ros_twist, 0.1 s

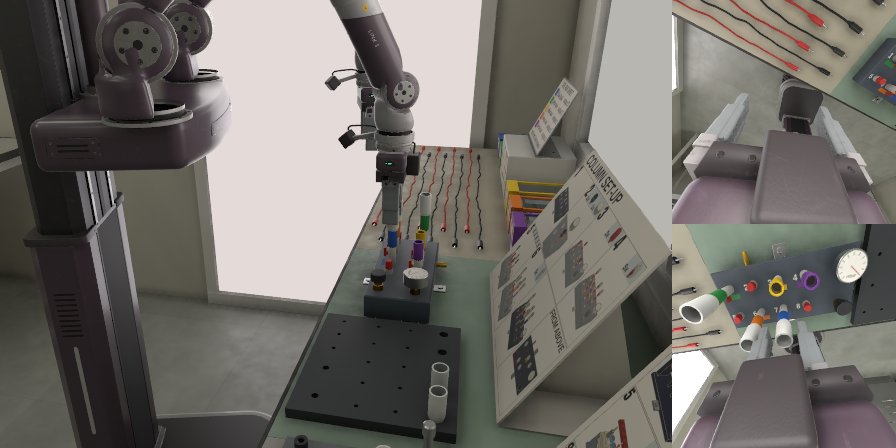R 451 -91 923, 0 0 -100, -28 -96 0, 38. L 444 220 984, 0 0 -100, 0 -100 0, 94. Base. Camera 294 -1039 1297, 5 92 -38, 100 -6 -1

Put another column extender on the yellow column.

right_twist: {linear: {x: 0.002, y: -0.002, z: 0.170}, angular: {x: 0.00, y: 0.00, z: 0.00}}
right_gripper: {position: 0.038}
left_twist: {linear: {x: 0.000, y: 0.000, z: 0.000}, angular: {x: 0.00, y: 0.00, z: 0.00}}
left_gripper: {position: 0.094}
cmd_vel: {linear: {x: 0.000, y: 0.000}, angular: {z: 0.00}}
